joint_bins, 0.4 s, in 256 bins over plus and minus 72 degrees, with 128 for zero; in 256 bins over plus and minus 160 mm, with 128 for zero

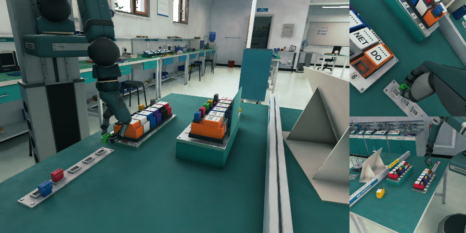R joints 6 53 104 14 -33, 520 -58 849, -41 -28 -87, 80 35 -49, 10, tips 15 35 124, 20 61 126, 4 60 126. Torso joints 743. Base. Camera 1078 -354 1128, -65 68 -34, 71 70 3

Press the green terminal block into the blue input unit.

115 107 158 107 143 0 128 128 128 128 128 128 128 128 128 128 128 128 128
